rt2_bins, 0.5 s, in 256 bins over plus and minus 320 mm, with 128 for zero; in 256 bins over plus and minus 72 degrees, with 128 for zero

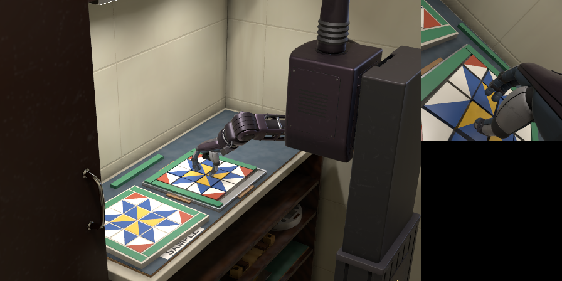R 437 -101 63, 13 0 -99, 99 1 13, 33, tips 13 16 104, 20 63 105, 5 62 105, -9 34 55, -18 33 50. Base. Camera -461 1261 933, 49 -76 -43, -84 -55 1

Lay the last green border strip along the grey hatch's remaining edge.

0 179 137 128 128 135 129 164 128 126 128 128 129 128 128 129 128 128 128 129 128 128 129 128 128 128
